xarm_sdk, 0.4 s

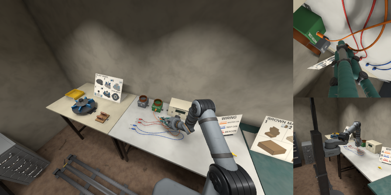R 621 279 75, 46 68 -57, -33 -47 -82, 16. Base. Camera 19 200 843, 71 29 -64, 37 -93 0
arm.set_servo_cartesian([621.0, 279.2, 75.3, -125.0, 0.4, -34.6])
arm.set_gripper_position(108)
base.move(0.0, 0.0, 0.0)

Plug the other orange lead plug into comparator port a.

arm.set_servo_cartesian([634.2, 258.5, 79.1, -124.7, -0.2, -52.5])
arm.set_gripper_position(0)
